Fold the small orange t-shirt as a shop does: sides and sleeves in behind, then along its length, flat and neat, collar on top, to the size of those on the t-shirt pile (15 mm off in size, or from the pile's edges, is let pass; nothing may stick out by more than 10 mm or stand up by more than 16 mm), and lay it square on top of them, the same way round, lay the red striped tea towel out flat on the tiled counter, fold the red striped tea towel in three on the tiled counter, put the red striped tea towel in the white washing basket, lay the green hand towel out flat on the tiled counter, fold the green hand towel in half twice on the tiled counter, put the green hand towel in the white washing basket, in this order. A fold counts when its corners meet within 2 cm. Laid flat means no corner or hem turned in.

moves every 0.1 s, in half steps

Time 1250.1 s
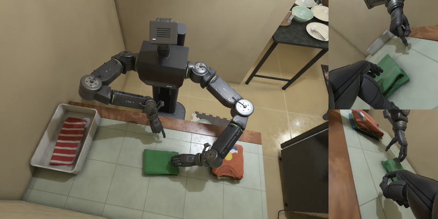C562 R496751346500600501545501411000t528566579i524592602m504534554r491531550l481531546e416675369 L527749303474597501596526493080t513507604i518411604m504411605r489410602l476413586e603703358

Lt504471501i502488494m500485495r498485494
Lt503477500i501488494m500489496r499487493l498496497
Li501490494m500493498l498495496
Lm500495500
Lm500496499
Lm500495499l499496497
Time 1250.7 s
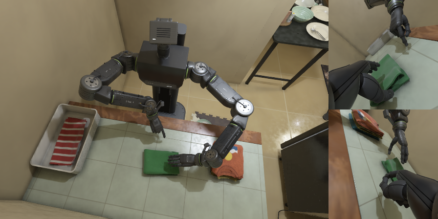C562 R496751346500600501545501411000t528566579i524592602m504534554r491531550l481531546e416675369 L527749303474597501596526493072t517477605i520393594m504392600r488392593l473407583e603703358

Ll499496496
Lm500498499
hold
hold
Lt500499500
hold
L497498503
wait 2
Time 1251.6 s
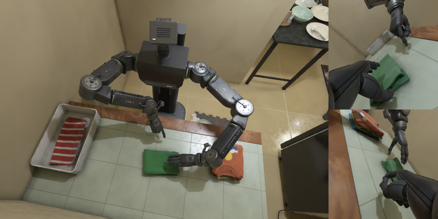C562 R496751346500600501545501411000t528566579i524592602m504534554r491531550l481531546e416675369 L527749303474597501596526493073t517476605i520393594m504388599r488392593l473405581e602703358

hold
L498502504501500503500
L499506502500502504500
L499512502501502507500
L499514502501500507500
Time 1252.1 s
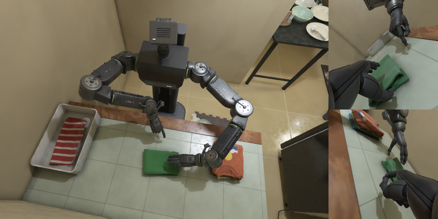C562 R496751346500600501545501411000t528566579i524592602m504534554r491531550l481531546e416675369 L527751303472596502596529493073t517476605i520393594m504388599r488392593l473405581e602704358

L499516502501500507500
L500516500501500507500
L499514502501500507500
L499512502501500507500
hold
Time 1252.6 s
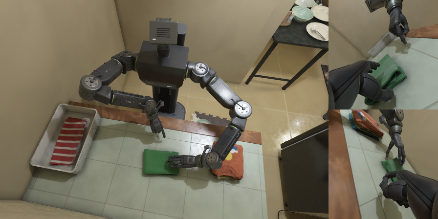C562 R496751346500600501545501411000t528566579i524592602m504534554r491531550l481531546e416675369 L527754303467594503594534493073t517476605i520393594m504388599r488392593l472404580e602707358

hold
L499500502
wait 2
L497498501
L497500497499500502500e492494492
L495500491e489498491
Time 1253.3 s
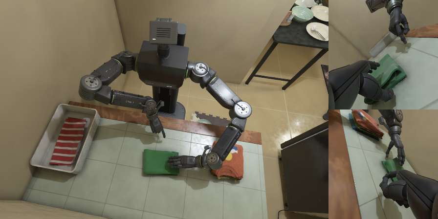C562 R496751346500600501545501411000t528566579i524592602m504534554r491531550l481531546e416675369 L527754302465594503594535493073t517476605i520393594m504388599r488392593l472404580e602708358

L494498489
L494498489
L494498489
L494500489499500502500
L494500489
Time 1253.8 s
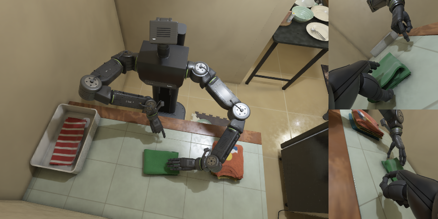C562 R496751346500600501545501411000t528566579i524592602m504534554r491531550l481531546e416675369 L526754299465593503593536493073t517476605i520393594m504388599r488392593l472404580e600708356

L492500488
L492500488499500502500e486514492
L493500491e485516489
L493500491499500502500
L494498493
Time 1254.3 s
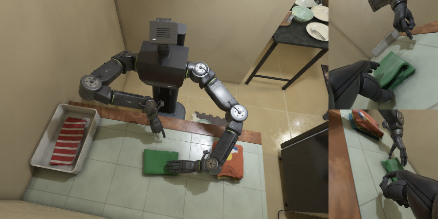C562 R496751346500600501545501411000t528566579i524592602m504534554r491531550l481531546e416675369 L525755296463593503593537493073t517476605i520393594m504388599r488392593l472404580e597710354

L493500495499500502500
L492500499
L488500502
L486500503
L485498504
